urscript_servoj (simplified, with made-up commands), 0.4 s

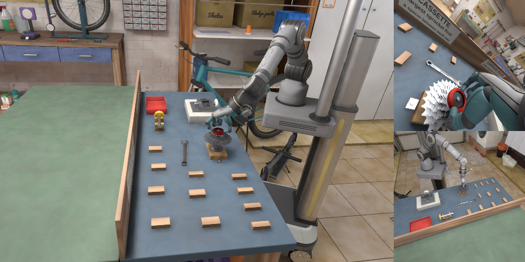R joints -68 39 3 86 -49 51 100, 326 450 893, 0 0 -100, 100 0 0, 22, tips 13 16 91, 15 63 92, 5 38 53. Torso joints 532. Base. Camera 181 1317 1377, 22 -85 -48, -96 -28 6
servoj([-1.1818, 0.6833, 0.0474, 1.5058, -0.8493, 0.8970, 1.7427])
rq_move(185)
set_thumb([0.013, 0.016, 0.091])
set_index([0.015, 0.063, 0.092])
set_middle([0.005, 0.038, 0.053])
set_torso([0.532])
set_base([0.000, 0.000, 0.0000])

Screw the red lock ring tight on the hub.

servoj([-1.1776, 0.6662, 0.0522, 1.5047, -0.8436, 0.9073, 1.7225])
rq_move(172)
set_thumb([0.012, 0.013, 0.092])
set_index([0.014, 0.067, 0.092])
